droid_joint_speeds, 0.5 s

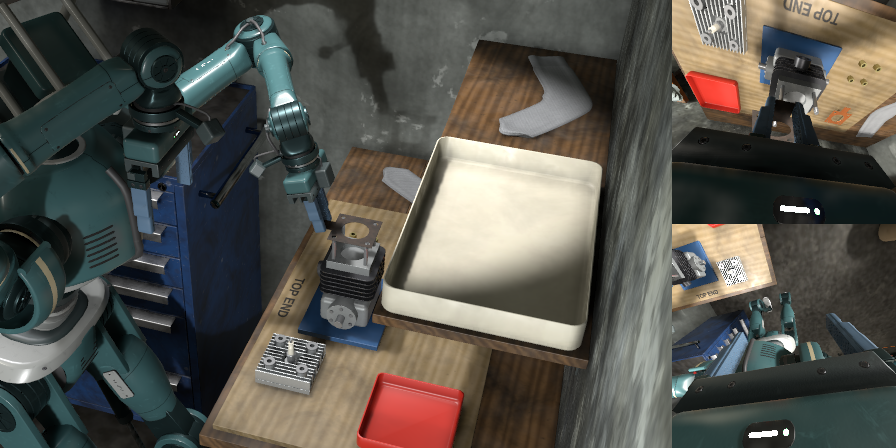R joints 164 32 -117 89 -31 110 -128, 310 -166 527, 0 0 -100, 0 -100 0, 110. L joints 125 59 -112 126 -87 79 66, 416 225 243, 31 0 -95, -1 100 -1, 25. Torso joints 421. Base. Camera 799 -1071 1240, -21 77 -60, 96 29 3

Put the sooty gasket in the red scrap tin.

[0.00, -0.01, 0.00, -0.01, 0.00, 0.01, 0.00, 0.00, -0.26, -0.72, 0.00, -0.33, -0.19, -0.23, 0.44, 0.81, -0.002, 0.000, 0.000, 0.000]
